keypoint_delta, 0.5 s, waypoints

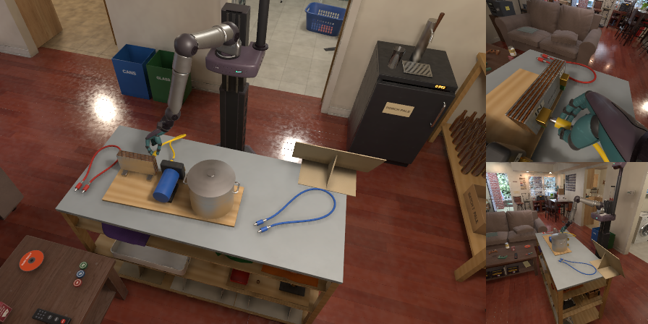R -408 1231 1144, 4 89 -46, -97 14 18, 14, tips 15 32 124, 24 60 125, 6 61 125, -10 43 56, -22 42 51. Base. Camera 1325, 3 75 66, 100 -4 0

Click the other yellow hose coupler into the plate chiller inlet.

R499500494486501503513497498t504530487i497484494m499485493r500500500l500500500 B500501500
